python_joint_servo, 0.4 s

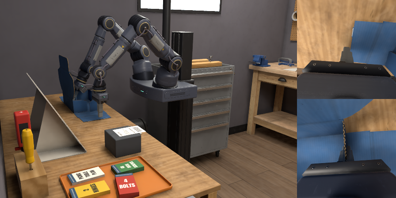R joints -23 57 -28 102 -30 -1 37, 567 -165 18, 46 0 -89, 0 -100 0, 2. L joints 4 49 -6 87 -24 43 12, 529 258 34, 1 1 -100, 2 -100 -1, 0. Torso joints 583. Base. Camera 974 1578 494, -47 -84 -26, -88 48 1
right.servo_j([-0.396, 0.995, -0.497, 1.780, -0.524, -0.018, 0.641])
right.gripper.move(0.002)
left.servo_j([0.062, 0.863, -0.097, 1.527, -0.426, 0.747, 0.214])
left.gripper.move(0.000)
torso.move(0.583)
base.move(0.000, 0.000, 0.000)

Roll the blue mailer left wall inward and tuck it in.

right.servo_j([-0.391, 1.025, -0.496, 1.766, -0.522, -0.030, 0.643])
right.gripper.move(0.000)
left.servo_j([0.064, 0.871, -0.101, 1.514, -0.429, 0.758, 0.211])
